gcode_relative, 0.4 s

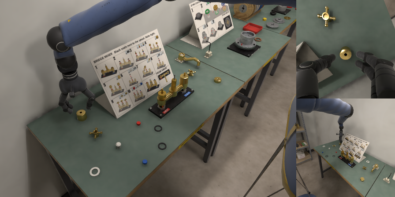R 952 -12 75, 0 1 -100, 81 59 1, 58, tips 0 -41 176, 15 40 178, -15 40 178. Camera 313 507 844, 34 -64 -69, -88 -47 0

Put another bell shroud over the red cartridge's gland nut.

G91 G1 X-0.6 Y-0.9 Z-5.4 A0.0 B0.0 C0.0 S58.9
